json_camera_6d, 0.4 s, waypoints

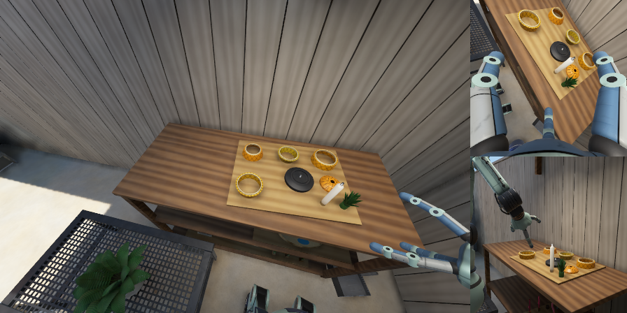R 383 175 369, -39 -11 92, 89 -30 34, 142, tips 0 -82 147, 71 41 147, -71 41 147. Base. Camera 672, 0 -65 -76
{"arm": {"position": [0.383, 0.175, 0.369], "rotation": [-0.235, -0.948, -0.212, 0.892, -0.298, 0.340], "gripper": 0.142, "thumb": [0.000, -0.082, 0.147], "index": [0.071, 0.041, 0.147], "middle": [-0.071, 0.041, 0.147]}, "base": [0.000, 0.000, 0.000]}

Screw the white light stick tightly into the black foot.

{"arm": {"position": [0.384, 0.175, 0.369], "rotation": [-0.235, -0.949, -0.212, 0.892, -0.297, 0.340], "gripper": 0.142, "thumb": [0.000, -0.082, 0.147], "index": [0.071, 0.041, 0.147], "middle": [-0.071, 0.041, 0.147]}, "base": [0.013, 0.047, 0.022]}
